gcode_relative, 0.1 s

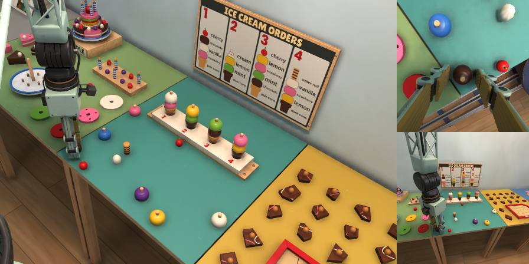R 493 499 29, 0 0 -100, -64 -77 0, 59. Camera 62 -288 883, 60 43 -67, 64 -76 9

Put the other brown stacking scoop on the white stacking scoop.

G91 G1 X-0.1 Y0.0 Z-0.9 A0.0 B0.0 C0.0 S31.7
